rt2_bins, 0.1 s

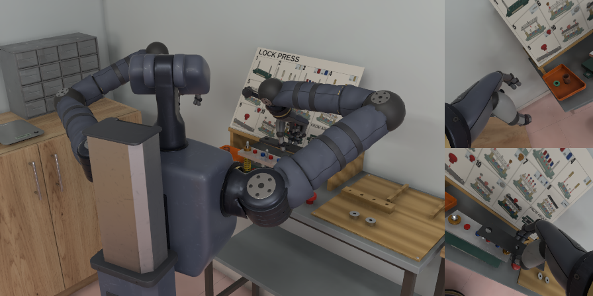R 481 -127 962, 0 -1 -100, 96 -28 0, 30, tips 15 23 124, 24 68 125, 6 69 125, -10 43 56, -22 42 51. L 574 274 1001, 0 0 -100, -96 29 0, 73, tips 15 -3 124, 24 -91 126, 6 -91 125, -10 -40 66, -22 -39 59. Base. Camera -777 -562 1561, 81 42 -42, 46 -89 -1

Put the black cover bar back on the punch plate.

0 132 142 127 128 128 128 214 128 128 128 128 128 128 128 128 128 128 128 128 128 128 128 128 128 128 128 128 128 59 128 128 128 128 128 128 128 128 128 128 128 128 128 128 128 128 128 128
